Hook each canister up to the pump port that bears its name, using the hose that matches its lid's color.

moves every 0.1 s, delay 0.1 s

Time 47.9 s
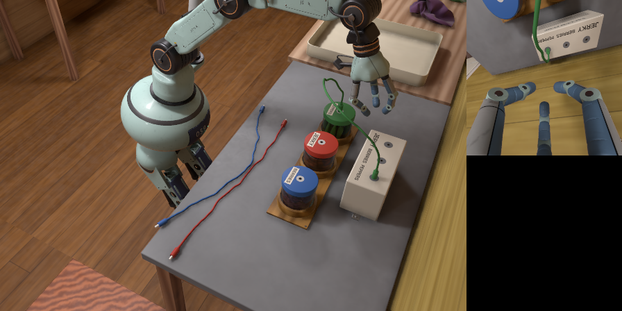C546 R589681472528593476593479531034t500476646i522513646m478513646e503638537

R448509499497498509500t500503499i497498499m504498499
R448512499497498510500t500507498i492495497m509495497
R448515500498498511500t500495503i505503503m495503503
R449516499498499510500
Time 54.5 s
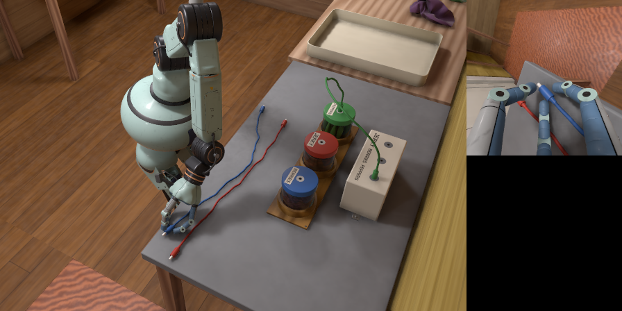C546 R455770443454571446546571554029t500477647i520511646m480510647e480645510

Rm500502500
hold
Rt500508500i492496501m509497501
Ri490495499m511496499
Ri492497499m508497499
Ri494498498m506498498
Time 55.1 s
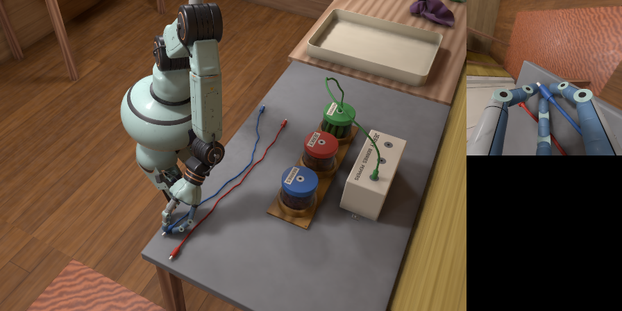C546 R455770444455571446546571554017t500483647i515508647m486508647e480645509

hold
hold
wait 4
Ri486494494m515493493
hold
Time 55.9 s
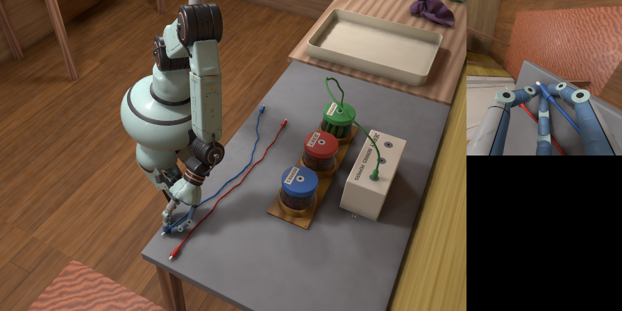C546 R455770443454571446546571554014t500485647i514506647m487506647e480645509

Rm514495494
Ri486498495m513498495
hold
hold
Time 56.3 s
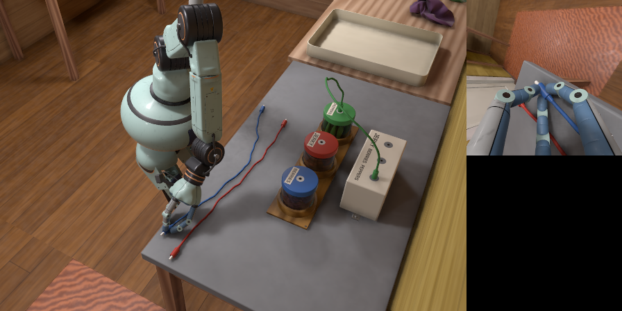C546 R455770443454571446546571554012t500484647i513504647m487503647e480645509

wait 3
R500498500
R501494500
R504483501499502501500
R508472502498505501500
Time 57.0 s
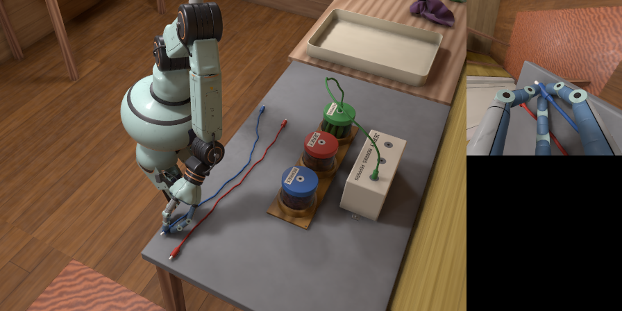C546 R455769443454571446546571554012t500484647i513504647m487503647e480645510

R516463503498508501500
R523458504499510500500
R530458506500511498500
R535462508502511496500
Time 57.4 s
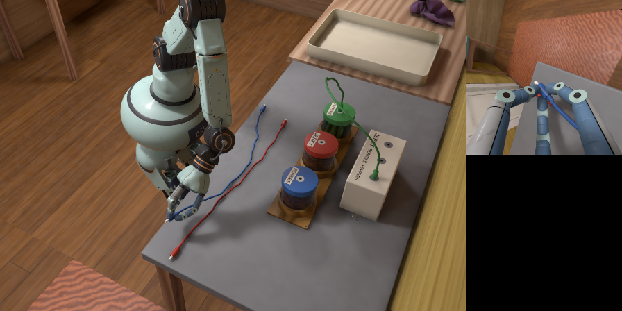C546 R461754445448569450551572547012t500484647i513504647m487503647e481637520

R539465509505511493500
R540470509507510489500
R540475508508509487500
R538478508509508486500
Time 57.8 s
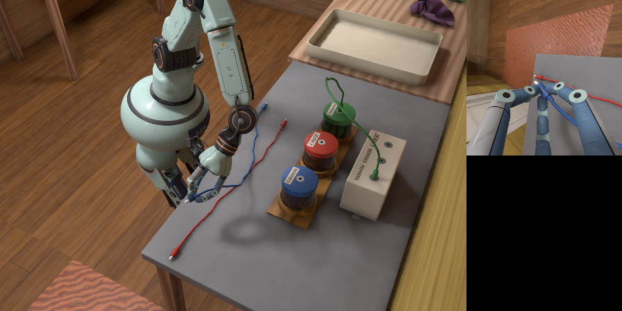C546 R478739449449577462565563542012t500484647i513504647m487503647e483631530

R535482508510506485500
R533484507510505485500
R532487506510503485500
R530489506511502484500
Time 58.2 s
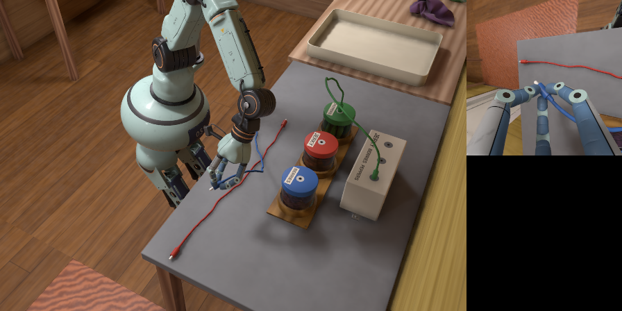C546 R496730454467592480582538543012t500484647i513504647m487503647e482629533

R528491506511502484500
R527493506511501484500
R527494506510500483500
R526495505510499483500
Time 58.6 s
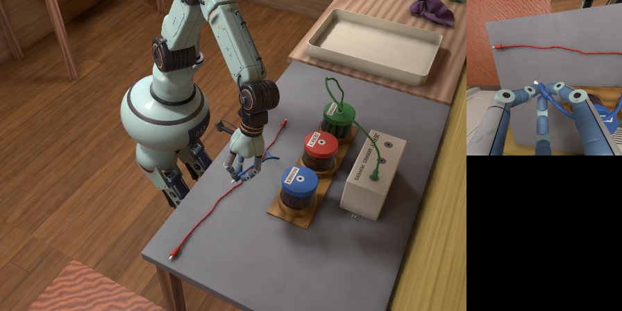C546 R508727457487599494588515546012t500484647i513504647m487503647e481629532

R525496505510499484500
R525498505510498484500
R525499506510498483500
R525500505510498483500
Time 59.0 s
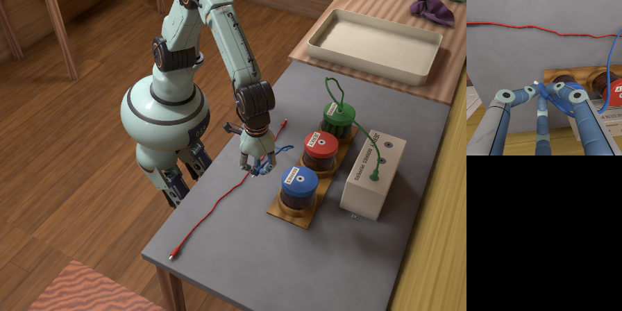C546 R521724460511599508587486548012t500484647i513504647m487503647e481631528

R524501505509498483500
R523503506509498483500
R523504506509497483500
R523506505509498483500
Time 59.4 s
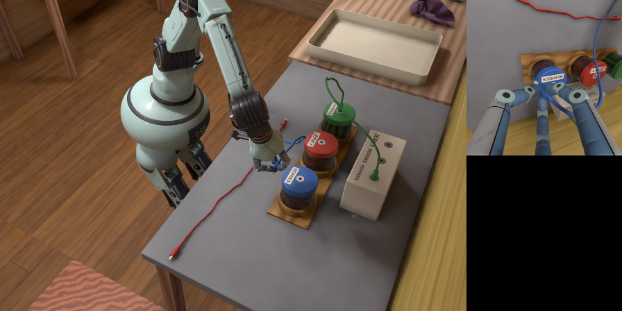C546 R533724463535591522578459547012t500484647i513504647m487503647e481634523

R522509505509499483500
R520511505509499484500
R518515504508499487500
R515517503507499490500
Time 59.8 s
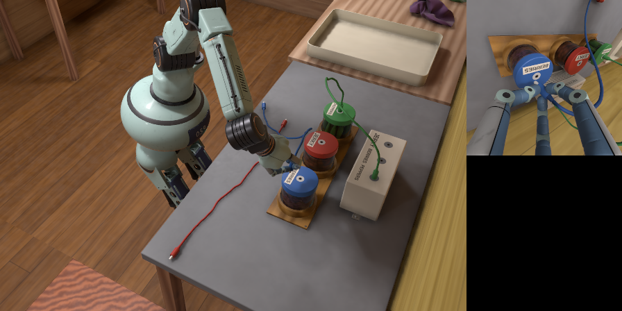C546 R543727466555576535563435542012t500484647i513504647m487503647e482640516

R510515503505499495500
R505511502503499498500
R503506501
hold
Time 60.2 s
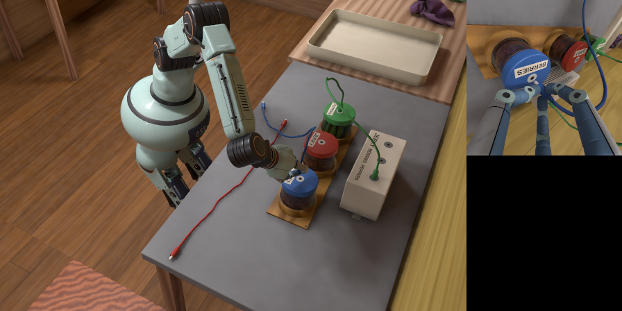C546 R548733467561568541556426538012t500484647i513504647m487503647e484646511

hold
hold
hold
R501503500500500502500
R503505500500500503500
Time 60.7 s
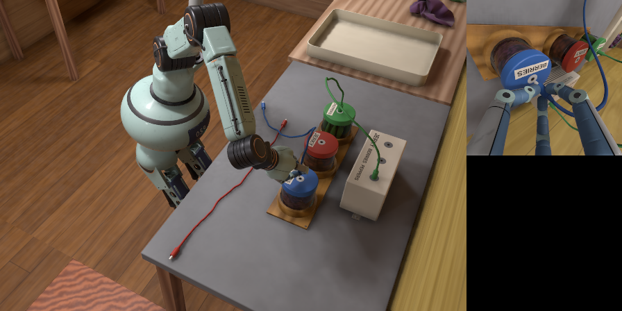C546 R548734467561568541556427538012t500484647i513504647m487503647e484646511

R503506500
R501506500500500501500
R500506500
R500505500
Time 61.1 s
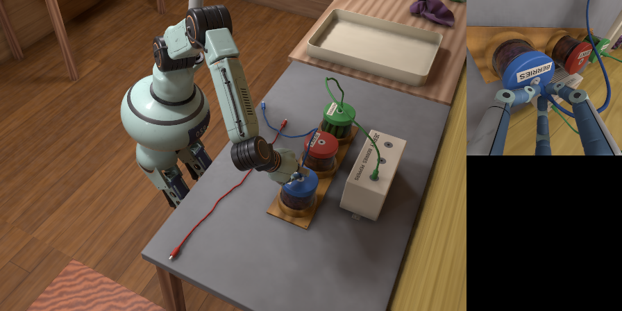C546 R549736467559570541559428538012t500484647i513504647m487504647e485647510

R500504501
hold
R500503500
hold
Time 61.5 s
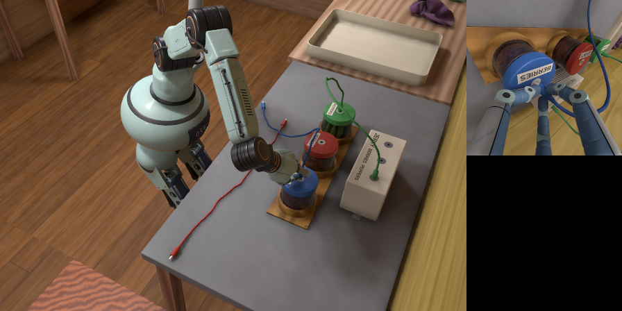C546 R549737467559570541558428538013t500485647i513505648m487505647e485648510

hold
R500500500
R500498500
R500498500501500498500
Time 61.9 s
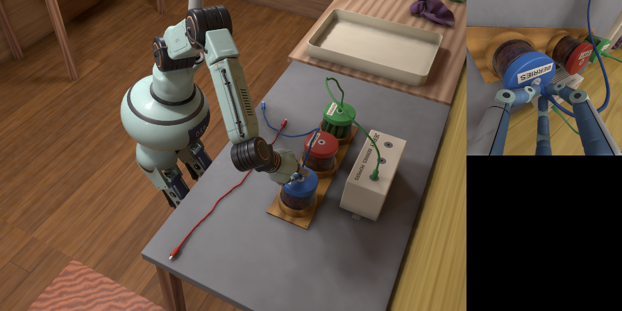C546 R549737467559570541558428538013t500485647i513505648m487505647e485648510

R500499500502500496500
R500501500502500497500
R500504500
R500506500
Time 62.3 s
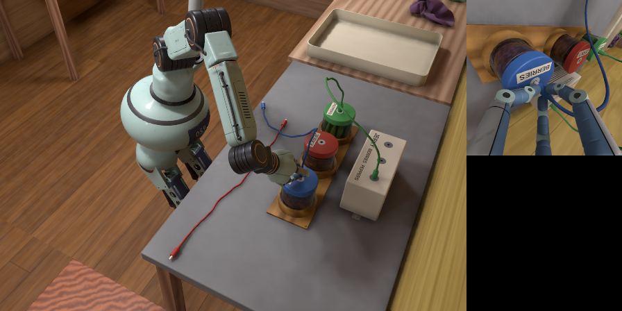C546 R549737467561567543556425536013t500484647i513504647m487504647e485648509

R500506500
hold
R500503500
hold
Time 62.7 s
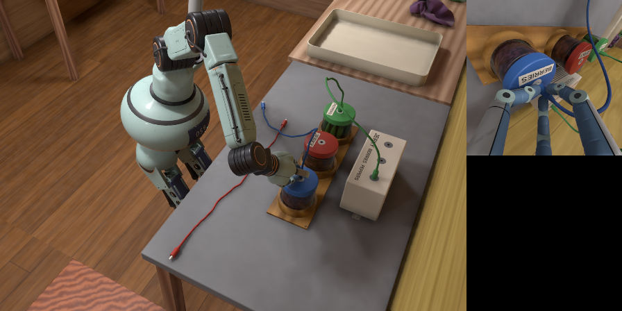C546 R549738467562566543555425536013t500485647i513505648m487505647e485649508

hold
R501502500495500507500
R501501500491500514500
R501500501489500517500
R501501500488500517500
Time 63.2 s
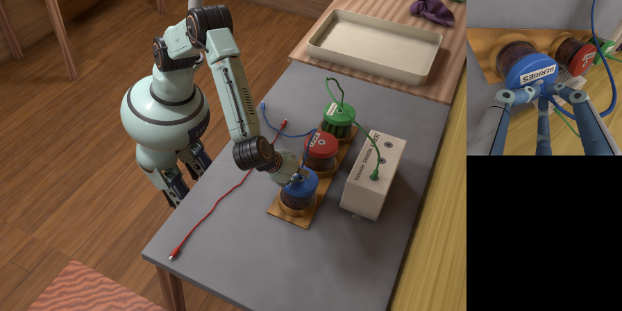C546 R549738467555574538562433541013t500485647i513505648m487505647e486647511

R501502500488500516500
R501503500489500515500
R501503500493500510500
hold
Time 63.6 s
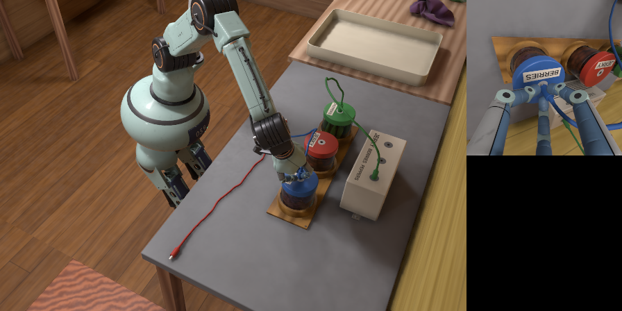C546 R549738467536590525575457550013t500485647i513506648m488506647e489642519

hold
hold
R500503499
hold
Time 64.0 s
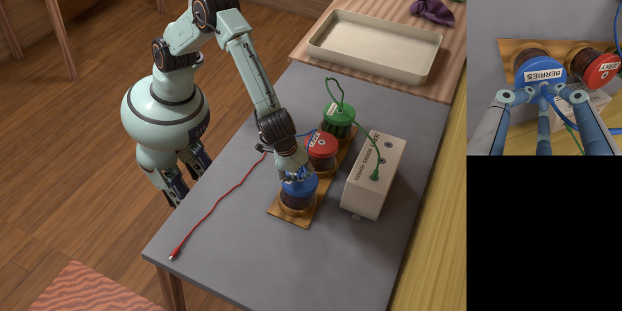C546 R549738467533592523576460551013t500485647i513506648m488506647e490641519

hold
R501500500497500504500i493498497m507498497
R503498502495500508500i499500500m501500500
R505495503493500511500t500498500i502501500m498501500
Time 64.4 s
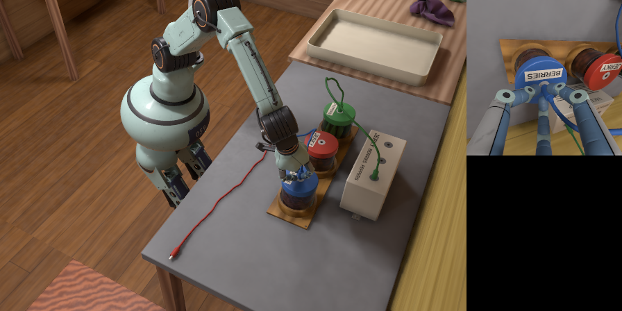C546 R549738467529593520578464552013t500485647i514505648m487506648e490641520

R506492504491500513500t500495500i503502500m497502500
R506491504490500514500t500494500i506505499m493505499
R505492503490500514500t500496500i505506498m495505499
R505494502491500511500t500499500i502503499m497503499
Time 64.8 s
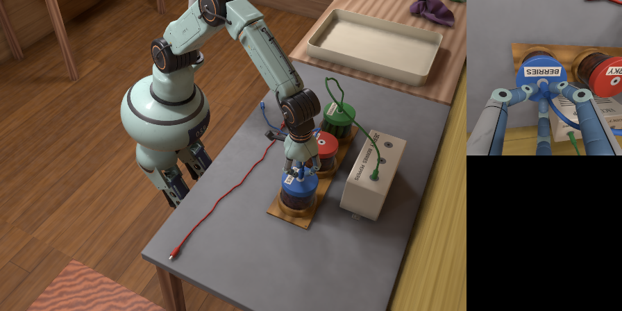C546 R551735468510599508582487555024t500479647i518509647m483509647e494639526

R503496502494500508500m500501500
R501498501497500505500i499500500
hold
Ri499500500
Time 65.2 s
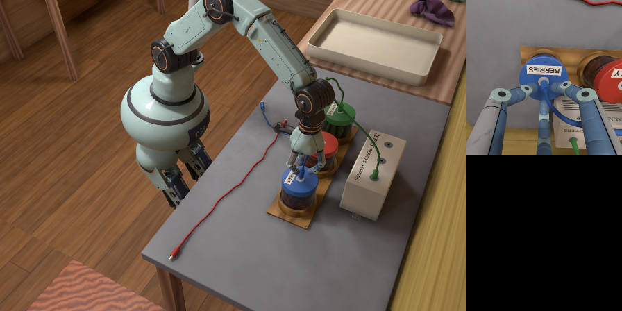C546 R551734469500600500583500555027t500479647i519511647m481511647e497639529

hold
Rt500505500i496498500m505497500
R501501502i496498500
R501501503t500505500i495497500m505497500
R501501502t500505500i495497500m505497500
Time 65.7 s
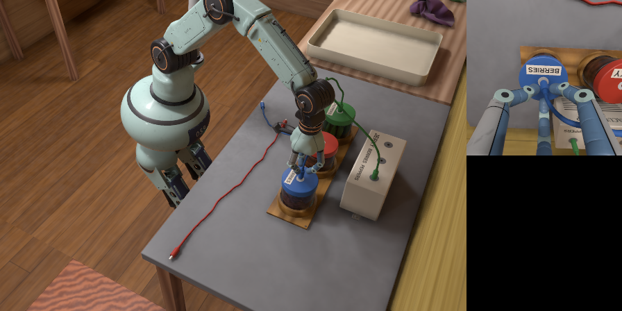C546 R551734469500600500583500556018t500483647i516509647m485508647e498639529

Rt500505500i495497500m505497500
Rt500505500i495497500m505497500
Rt500505500i495497500m506497500
Rt500505500i495497500m506497500
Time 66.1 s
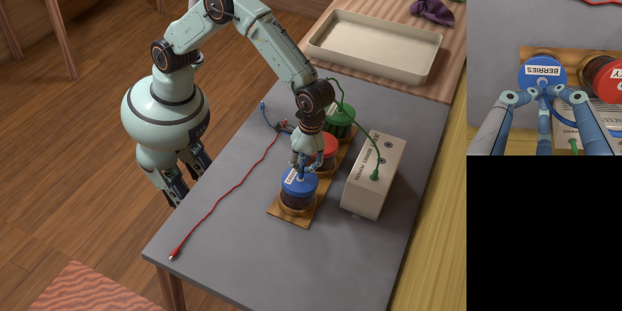C546 R552734469500600500583500556006t500489647i510506647m491505647e498639529

Rt500506497i493496496m508495495
Rt500518490i478487485m522487484
Rt500528482i467481472m533481471
Rt500530480i465480468m536480467
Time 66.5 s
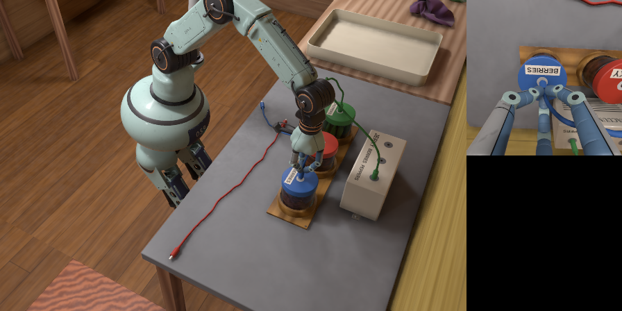C546 R552734469500600500583500556003t500491647i509505647m492504648e498639529

hold
Rt500529480m536479467
R500500500
R498500498
R496501497
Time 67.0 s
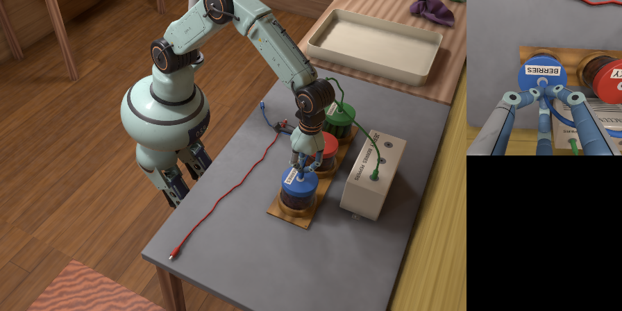C546 R551734469500600500583500556002t500492647i508505647m492505648e498639529

R497505498
R499508499
R500511499
R499514499
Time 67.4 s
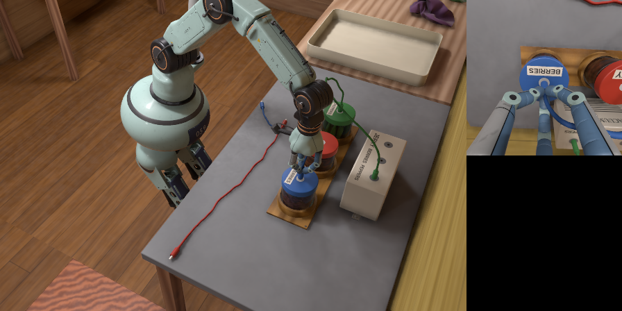C546 R551735469500600500583500556002t500492647i508505647m492505647e497639528

R499516499
R500513499
R500508499
R500502500
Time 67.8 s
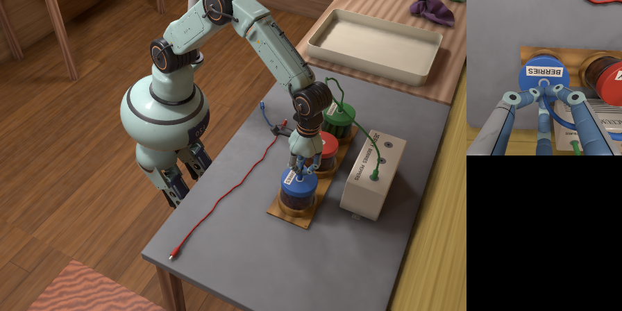C546 R551736468501600500583499556002t500492647i509504647m492504647e498640528

R500501500
R500501500
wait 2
Rt500525483i468482473m532482472
Rt500510492i483491487m516491487
Rt500492498i503503497m496503497
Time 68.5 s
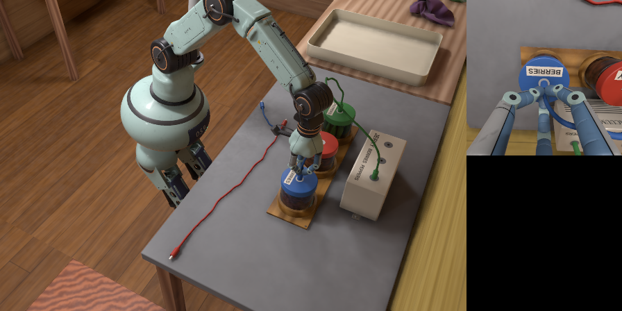C546 R551736468500600500583500556002t500492647i509504647m492504647e498640528

Rt500486500i511508500m488508500
Rt500486501i512508501m486509501
Rt500492501m490506501
Ri503502500m496502500
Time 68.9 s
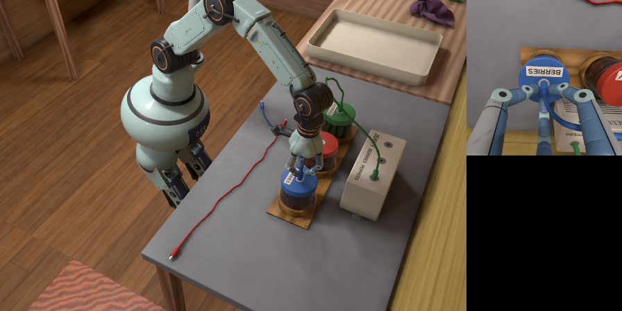C546 R551736468500600500583500556024t500479646i517510646m483510646e498640528

hold
R500499500
hold
R500497501
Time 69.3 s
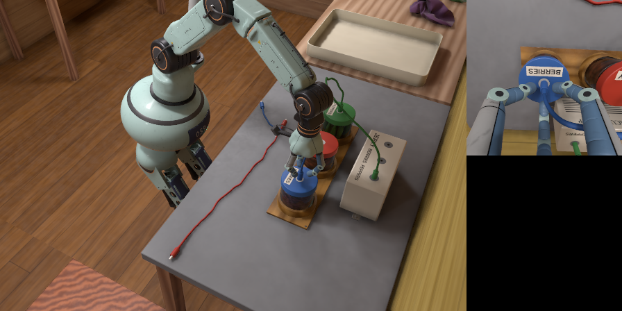C546 R551736468500600500583500556031t500476646i520512646m480512646e498640528

R499495501
R498490504
R495484509
R493480514500501500500
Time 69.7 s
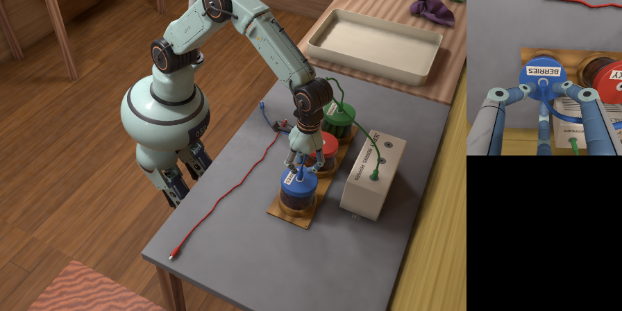C546 R550732470500600500583500556031t500476646i520512646m480512646e497638529

R492477518501503500500
R490480523503506501500m501500500
R489486527504511501500
R489492530505515501500m502499500
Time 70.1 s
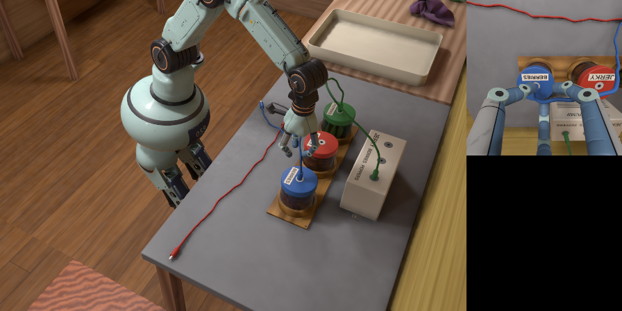C546 R545723480500600503588499547032t500476646i520512646m479512647e491630538

R488496532507517502500i500500501m502499500
R489499533507518502500m503499500
R490502533507518502500
R491504533507518503500
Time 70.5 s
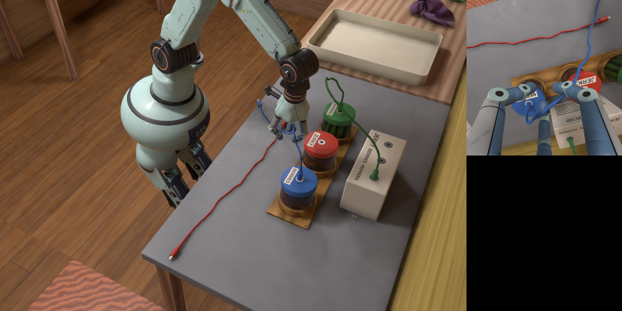C546 R541722493499599512597498525031t500476646i520512647m480512647e487626542

R492505533507518504500
R492506533507517504500m501499499
R493507534507518504500m500499499
R494508533507518505500
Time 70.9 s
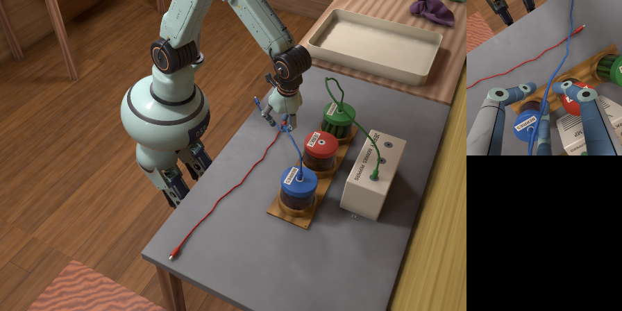C546 R537724508498598522600502498030t500476646i520512647m481511647e484623547

R495509533507517505500m499500500
R496510533507517506500
R496510533507517506500
R497511533506517506500
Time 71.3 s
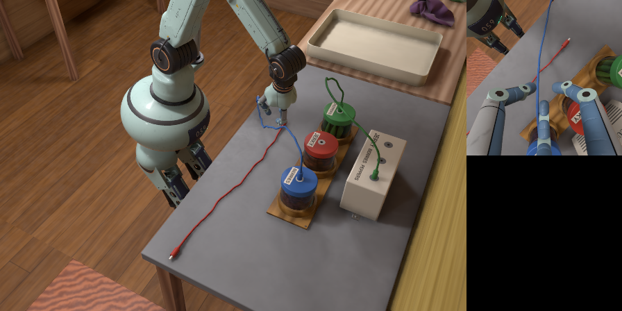C546 R535729523497595532595512473030t500476646i520512647m480511646e483622550

R497511532506517507500
R498512533507516508500
R499513532507516508500
R500513532506516508500
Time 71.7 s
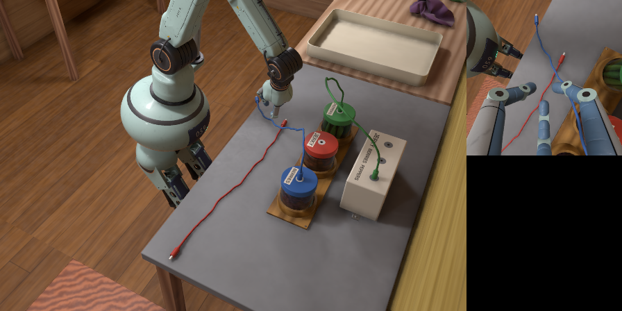C546 R534734538496591542584526452030t500476646i520512647m480511646e483622552

R499514532506516508500
R500515532507516508500
R501515531507516509500
R501515531506515510500
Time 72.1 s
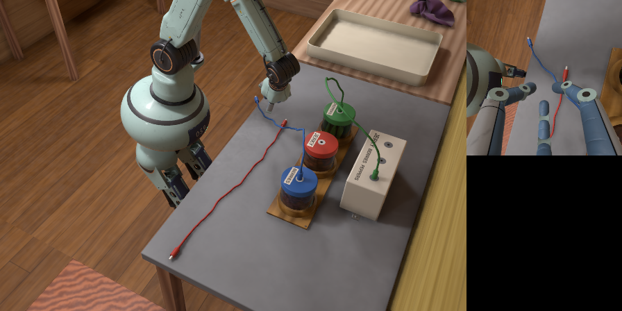C546 R534741554496585552562543435030t500476646i520512647m480511646e488623552

R502516531506515510500
R502517531506515510500
R502518529506514511500
R502519529506514511500
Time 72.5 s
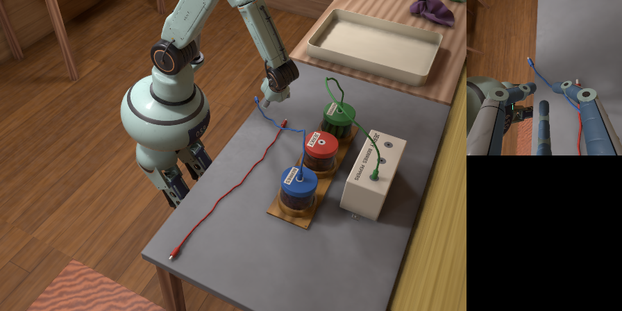C546 R535747566495580560542556428030t500476646i520512647m480511646e492626552

R502521528506514511500
R502522525506514511500
R501523522505512511500
R499521517504509509500
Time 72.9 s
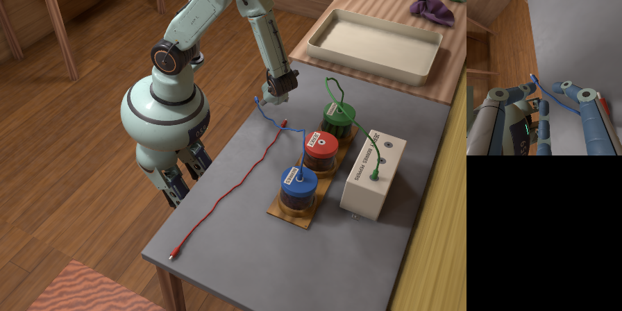C546 R536756578494573568516567428030t500476646i520512647m480511646e502632550

R499515511503506505500
R499508505501503502500
hold
hold
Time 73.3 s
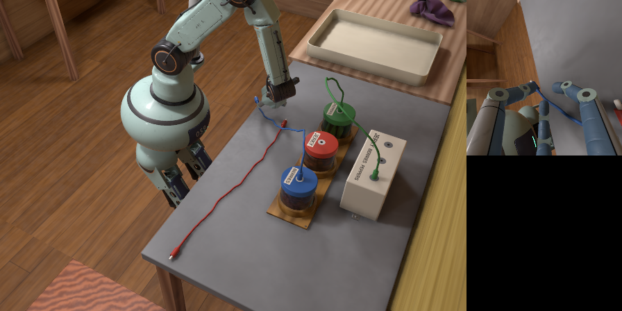C546 R536762582494571570505571429030t500476646i520512647m480511646e508637549

R500500500
hold
R499500503500501500500
R496499508
R493498514500502500500
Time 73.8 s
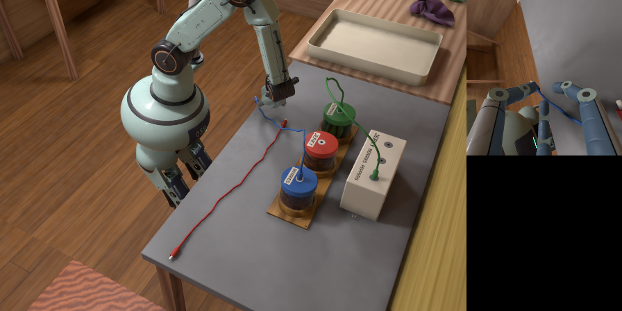C546 R535762583495571570505570429030t500476646i520512647m480511646e508637549

R490499519500503500500
R491501519
R493502513501501500500
R497502506501501500500
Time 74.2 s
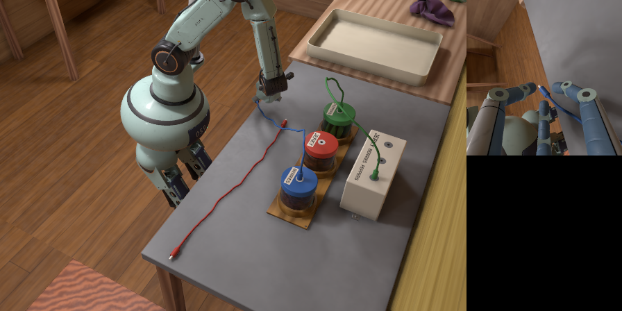C546 R531762590497571570503570429030t500476646i520512647m480511646e507635553

R499501502
hold
hold
hold
R495505503499498495500
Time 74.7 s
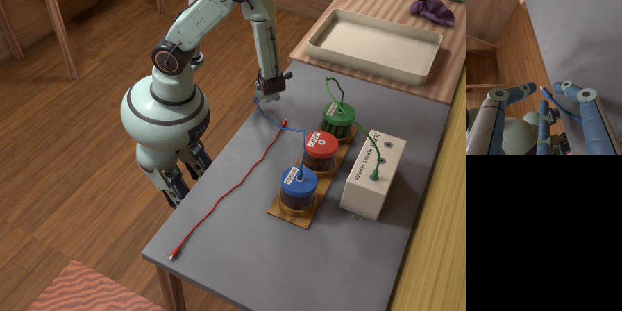C546 R531762591497570571502571430030t500476646i520512647m480511646e508635553

R490510507497496491500
R486514509496494488500
R485516510496493487500
R489514507497496492500
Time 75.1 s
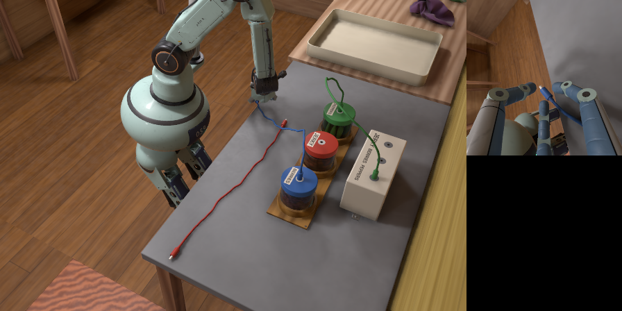C546 R526767594503573568517566427030t500476646i520512647m480511646e509636554

R493511504499498496500
R496509502
R499506501
R500504500i500502500
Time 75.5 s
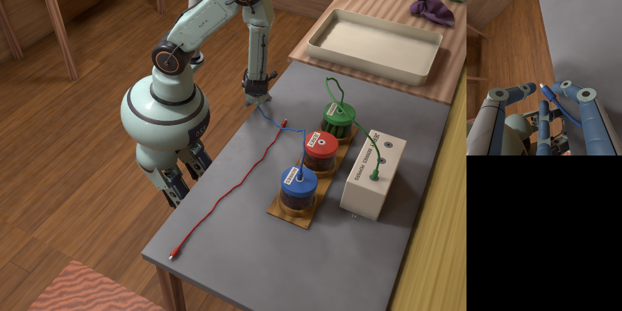C546 R524771596505574567523564427030t500476646i520509646m480511646e512638554

Ri500504500
Ri500506501
hold
R499501500i501507502
R497503499i501508502
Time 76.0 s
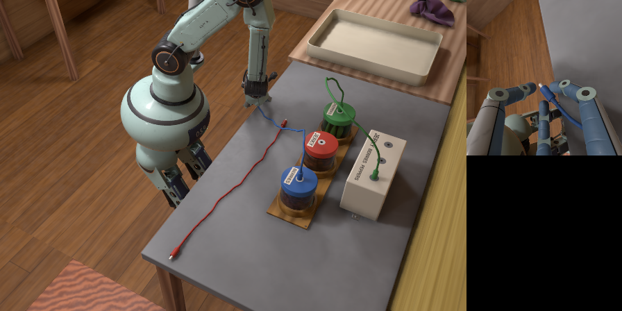C546 R524772596506574567523564427029t500476646i520507645m480511646e513639553

R495504498i500509502
R495504499i500509502
hold
Ri498510502
